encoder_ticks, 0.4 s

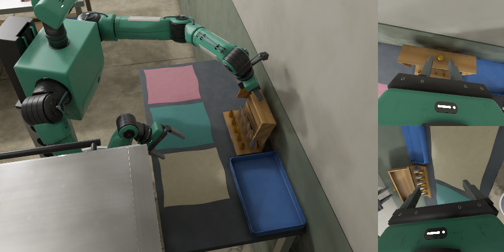R joints 21 14 -8 140 -156 108 -89, 528 -197 993, 68 24 -69, -60 -36 -72, 110. L joints 94 6 -77 57 56 -93 67, 830 43 1098, 48 19 -86, 35 -94 -2, 40. Torso joints 611. Base. Camera 751 -1061 2126, -12 65 -75, 99 17 0
2282,2209,1960,3644,276,3281,1030,110,3114,2114,1176,2696,2679,995,2810,40,611,0,0,2048

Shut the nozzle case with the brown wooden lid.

2281,2209,1960,3644,276,3280,1030,110,3103,2110,1173,2680,2672,1010,2802,34,611,0,0,2048
